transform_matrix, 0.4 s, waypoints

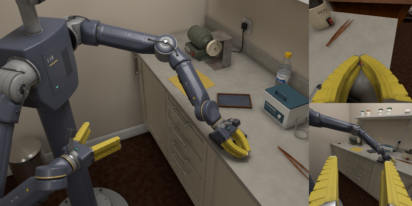R 393 -249 1132, 28 96 -7, 96 -28 -3, 110. L 881 -3 900, 75 -32 -58, -39 -92 0, 0. Camera 824 -947 1854, -26 76 -60, 96 29 -5
right matrix: 0.050 0.960 0.276 0.393 0.057 -0.278 0.959 -0.249 0.997 -0.032 -0.069 1.132; gripper: 0.110
left matrix: 0.533 -0.391 0.751 0.881 -0.231 -0.920 -0.316 -0.003 0.814 -0.005 -0.580 0.900; gripper: 0.000

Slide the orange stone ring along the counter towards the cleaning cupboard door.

right matrix: 0.050 0.960 0.276 0.393 0.058 -0.279 0.959 -0.249 0.997 -0.032 -0.069 1.132
left matrix: 0.533 -0.418 0.736 0.877 -0.247 -0.909 -0.337 -0.007 0.809 -0.002 -0.587 0.898; gripper: 0.015
